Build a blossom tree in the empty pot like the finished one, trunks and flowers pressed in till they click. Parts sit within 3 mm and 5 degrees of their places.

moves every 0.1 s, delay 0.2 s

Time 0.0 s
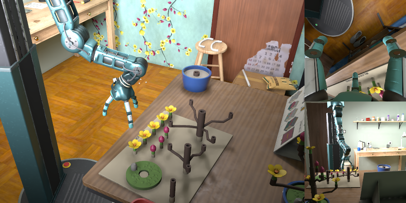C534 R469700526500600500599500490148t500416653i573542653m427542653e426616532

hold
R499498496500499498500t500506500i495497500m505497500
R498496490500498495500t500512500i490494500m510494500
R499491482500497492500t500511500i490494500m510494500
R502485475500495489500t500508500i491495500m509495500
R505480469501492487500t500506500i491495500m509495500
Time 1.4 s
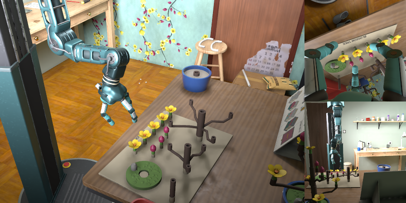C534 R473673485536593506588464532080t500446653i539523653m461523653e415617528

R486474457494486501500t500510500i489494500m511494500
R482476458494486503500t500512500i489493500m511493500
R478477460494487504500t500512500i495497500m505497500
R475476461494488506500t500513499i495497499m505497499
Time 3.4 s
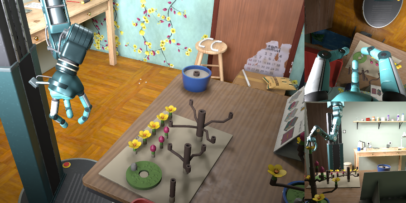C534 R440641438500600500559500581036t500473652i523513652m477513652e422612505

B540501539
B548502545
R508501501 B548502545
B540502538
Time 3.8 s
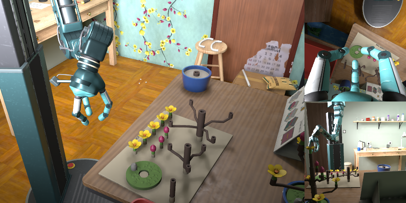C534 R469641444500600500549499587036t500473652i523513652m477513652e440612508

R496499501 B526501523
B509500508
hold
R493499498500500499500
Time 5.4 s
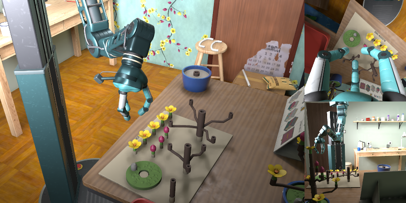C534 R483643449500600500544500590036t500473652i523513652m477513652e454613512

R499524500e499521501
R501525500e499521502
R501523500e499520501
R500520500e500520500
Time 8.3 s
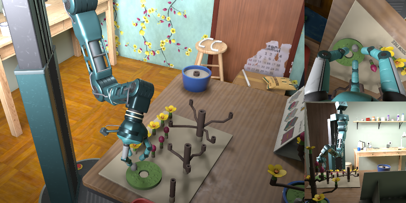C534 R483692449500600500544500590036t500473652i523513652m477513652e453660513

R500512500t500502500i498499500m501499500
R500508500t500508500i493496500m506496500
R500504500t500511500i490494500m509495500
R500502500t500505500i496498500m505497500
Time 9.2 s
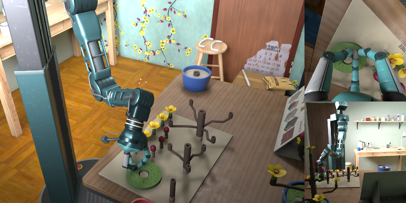C534 R483699449500600500544500590017t500483651i514508651m485509651e452660515

R500499500
R500494500e500495500
R500486500e500486500
R500480500e500480500
R500479500e500479500
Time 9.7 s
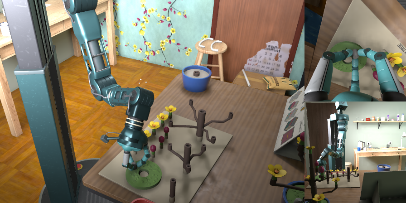C534 R483695449500600500544500590017t500483651i514508651m485509651e452658514

R500483500e500482500
R500491500e500489500
hold
hold
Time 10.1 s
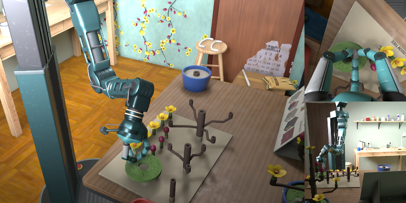C534 R483689449500600500544500590017t500483651i514508651m485509651e452650514

hold
hold
R500477500
R501456501500499500500
R505456506500495500500t500509496i489492494m512493493
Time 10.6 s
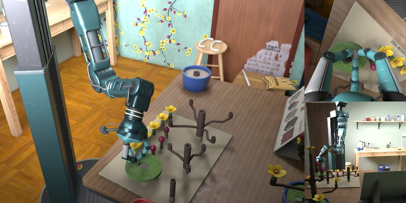C534 R483688449500600500544500590017t500483651i514508651m485509651e453650514

R510466514500490500500t500511495i487491492m513491492
R520472525500486500500t500512494i485490491m515490491
R528476535500484500500t500513494i484490491m516490491
R532481541500483500500i484490491
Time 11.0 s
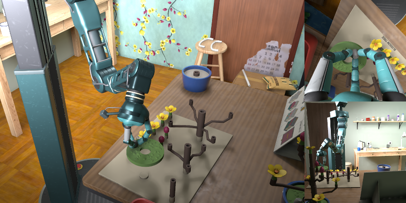C534 R488669455500600500531500595017t500483651i514508651m485508651e457649513

R533485542501483500500i484490491
R533488543501482500500
R533490543501482500500
R533492543501483500500i485490491m516490490
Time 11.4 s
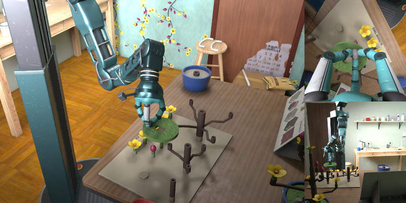C534 R502662473500600499505501600016t500483651i514508651m485508651e462648519

R534493544500483499500i485490491m516490490
R533494545500482499500i485489491m516490490
R531494546501482500500i485489491m516490491
R529495547501482500500i485489491m516490491
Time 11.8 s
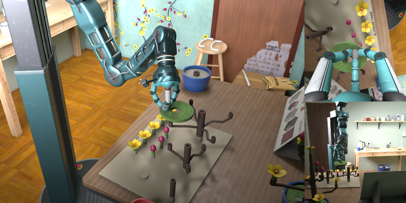C534 R517659492500600499479501598016t500483651i514508651m485508651e468647526

R528497547501483499500i485489491m516490490
R527499548501483499500i485489491m516490490
R526500549501482500500i485489491m516490490
R524501550500482500500i485489491m516490490
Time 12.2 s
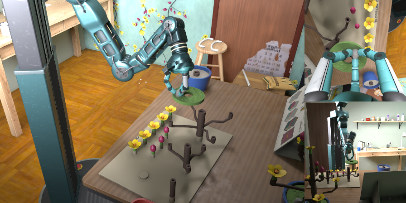C534 R528658510500600499457500590016t500483651i514508651m485508651e474646534

R522502551500483499500i485489491m516490490
R520504552501483499500i485489491m516490490
R518505552501482500500t500511495i487490493m514491492
R517507552501482500500t500513494i485489491m515490490
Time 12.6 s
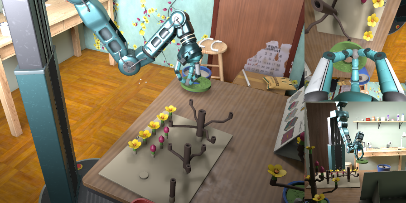C534 R538659533500600499434501575016t500483651i514508651m485508651e477644543

R515508553501483499500i485489491m515490490
R513509553501483499500i485489491m515489490
R513510552501482500500i485489491m515490491
R513512552500482500500i485489491m515490491
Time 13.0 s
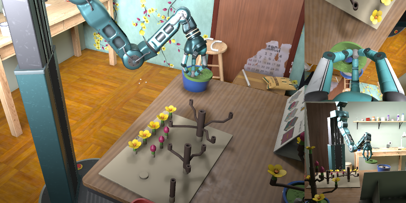C534 R545662556500600500417500555016t500483651i514508651m486508651e479641552

R513514552500483499500i485489491m515489491
R511517548501484499500i485489491m515489491
R510518541501485499500i485489491m515489491
R507518529501488500500i485489491m515489490
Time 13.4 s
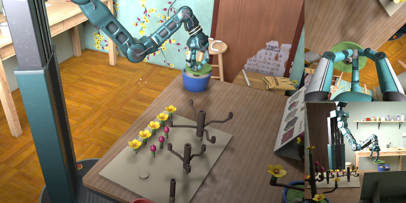C534 R551668579500600499405500531016t500483651i514508651m485508651e481638560

R504517516501492500500i485488491m515489490
R502512506501496499500i485488491m515489490
R501506501t500511495i488490493m513491492
Rt500508496i491491494m510492494
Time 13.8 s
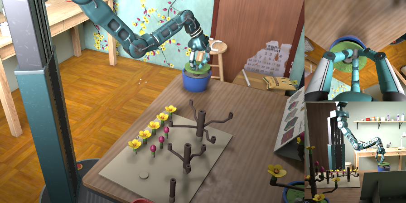C534 R554676590500600500401500515016t500483651i514508651m485508651e481637563

Ri491491494m510492494
Ri491491495m510492494
Rt500509496i491491495m510492494
Ri491491495m510492494
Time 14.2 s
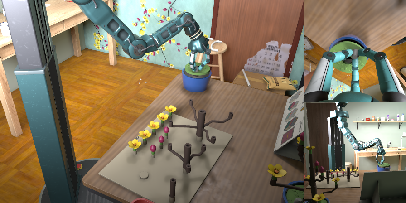C534 R554676590500600500401500515017t500483651i514508651m485508651e480637563

Ri491491494m510492494
Ri491491494m510492494
Ri491491494m510492494
R500500500i491491495m510492494
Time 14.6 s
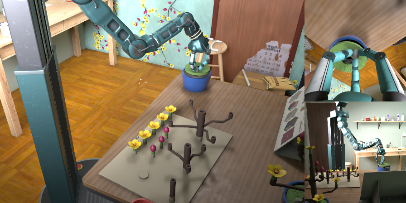C534 R554676590500600500401500515017t500483651i514508651m485508651e480637563

R499502501i491491495m510492494
R498504502i491491495m510492494
R498505502i491491494m510492494
R499505501i491491494m510492494
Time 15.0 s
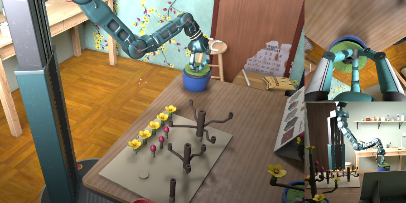C534 R553677590500600500401500516017t500483651i514508652m485508651e480638563

R500505500i491491494m510492494
R500505500i491491495m510492494
R500505500i491491495m510492494
R500505500i491491495m510492494
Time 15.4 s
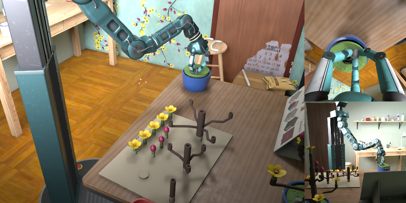C534 R553680591500600500401500515017t500483651i514508651m485508651e479638563

R500505500i491491494m510492494
R500505500i491490494m509492494
R500505500i491490494m509492494
R500505499i491491495m510492494
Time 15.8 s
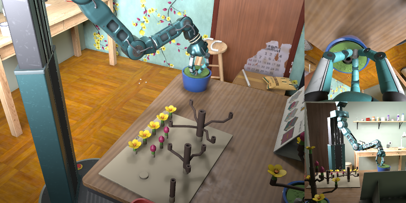C534 R553682591500600500401500516017t500483651i514508651m485509651e479638562

R500506499i491491495m510492495
R500505500i491491495m510492495
R500503500i491490495m510492495
Ri491490494m510492494
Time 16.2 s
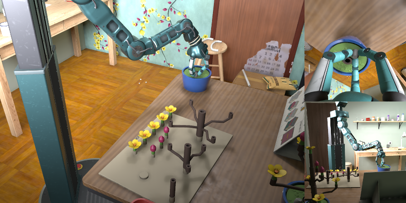C534 R553684591500600500401500515017t500483651i515508652m485509651e479639562

Ri491490494m509492494
Ri491490494m509492494
Rt500508497i493492496m508493496
Rt500503499i497497499m503497499
R500499500t500499500i501500500m499500500
Rt500499500
Rt500498500i501501500m499501500
Rt500498500i502501500m498501500
Rt500497500i503502500m497502500
Rm498501500
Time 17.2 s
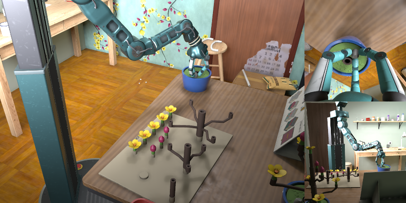C534 R553684591500600500401500515022t500480652i517510652m483510652e479639562

R500499500
R500494500t500494500i505503500m495503500
R500487499i505503500
R499479493500504500500
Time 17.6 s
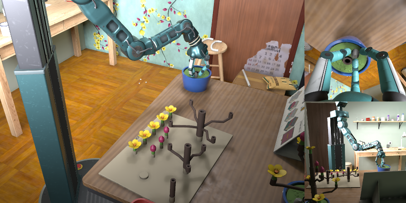C534 R553683591500600500401500516029t500477652i520511652m480511652e479639562

R499475483500508500500
R498475469500512500500
R497478457500514501500
R497482450500516501500
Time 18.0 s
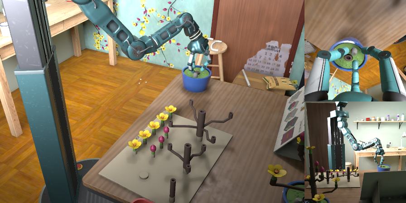C534 R553673583501600500403501526038t500473652i524514652m477514652e480639560

R497486447499516501500
R497488446499516500500
R496490447499516500500
R496492446500516501500
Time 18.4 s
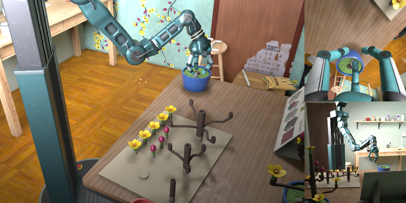C534 R551666558501600500414500551038t500473652i524514652m476514652e480641552

R497493445500516501500
R497493445499516500500
R497494446499516500500
R497495446499516500500
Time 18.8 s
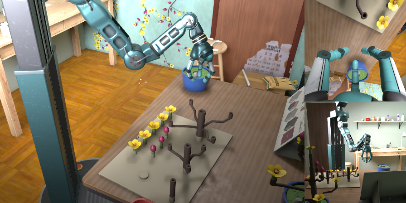C534 R550663537500600500427500568038t500473652i524514652m476514652e481641543

R497495446499516500500
R496497446500516500500
R496499446500515500500
R497501449499514500500
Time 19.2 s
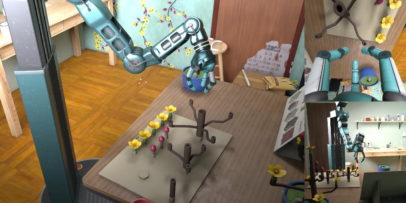C534 R548661510500600501448500586038t500473652i524514652m476514652e483640533

R498503454499514500500
R498508466500511500500
R498511479500508500500
R499509491499504500500
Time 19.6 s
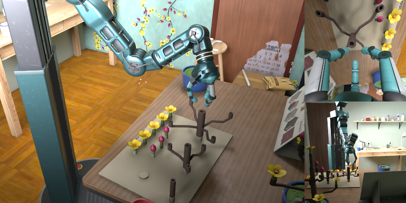C534 R546664492500600501465499594038t500472652i524514652m476514652e484638524

R500506498
hold
hold
R500500500
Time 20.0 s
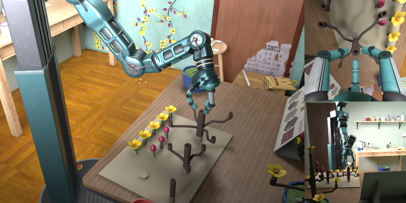C534 R546666491500600500467500594038t500472652i524514652m476514652e484638523

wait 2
R500507501
R500515502
R499519501
R500519500
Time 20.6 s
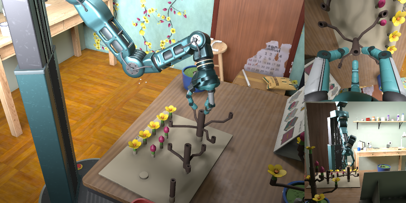C534 R546669491500600500467500594038t500472652i524514652m476514652e483639524

R500517500
R500513500t500502500i498499500m501499500
R500508500t500508500i493496500m506497500
R500504500t500511500i490494500m509495500
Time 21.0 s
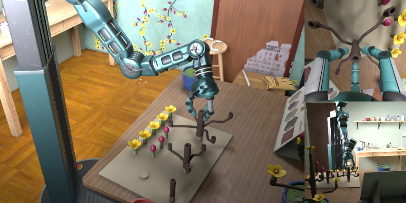C534 R546676491500600500467500594038t500473652i524514652m476514652e481641524

Rt500510500i491495500m509495500
Rt500508496i488493494m511494495
Rt500522486i471483478m528484479
R500501500t500534475i459476460m541477461
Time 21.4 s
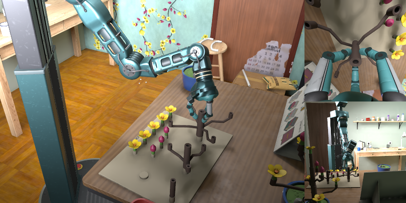C534 R546677491500600500467500594023t500481653i517510653m482510653e480641525

Rt500535474i458476457m542476459
Rt500534475i458476458m541476460
Ri459476459
hold
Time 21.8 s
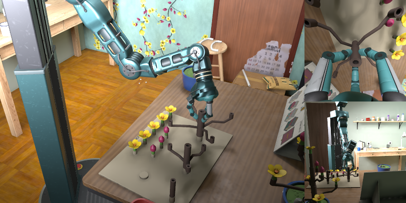C534 R546678491500600500467500594020t500483651i516509651m483510651e480641525

R500499500
hold
R500499500
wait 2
R500492500
R500484500
R500475500
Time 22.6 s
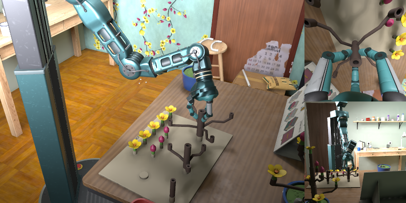C534 R546675491500600500467500594020t500483651i516509651m483510651e480641525

R500468502
R501466509500496500500
R501471520500491500500
R503476533500488500500
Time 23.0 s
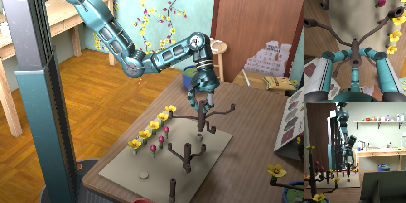C534 R547664492500600500465500594020t500483651i516509651m483510651e484638524

R504479544500487501500
R504483551500486501500
R504487553500485500500
R505489553501485500500
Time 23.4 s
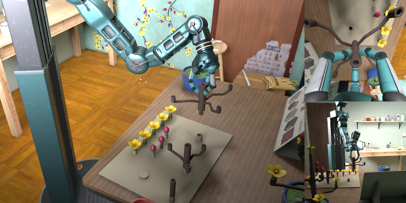C534 R548655510500600499447501585020t500483651i516509651m483510651e487637532

R504491553501485500500
R505491553500485500500
R505493553500486500500
R505494554501486500500
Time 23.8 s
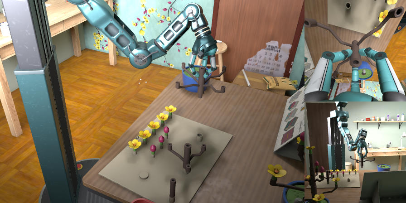C534 R550650534500600499429501571020t500483651i516509651m483510651e488636542

R504494554501485500500
R504495554501485500500
R505496554500485500500
R505497554500485500500
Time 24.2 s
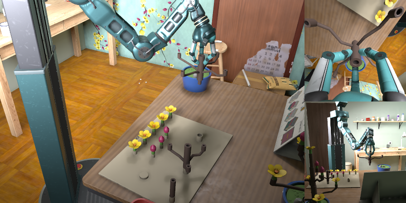C534 R553648560500600500414500551020t500483651i516509651m483510651e489633553

R505498554501486500500
R505501553501486500500
R504504552501485500500
R504509548500486500500
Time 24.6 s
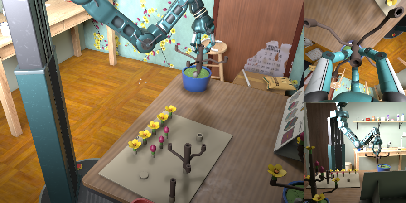C534 R555648584500600500405500531020t500483651i516509651m483510651e490629564

R503513542500488500500
R502516528501491499500t500533477
R502517515501493499500
R501512505
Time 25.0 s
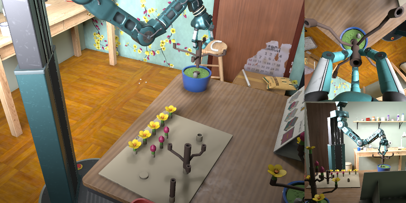C534 R556653599500600499401500515020t500483651i516509651m483510651e489626571

R500505500
hold
R500500499
hold
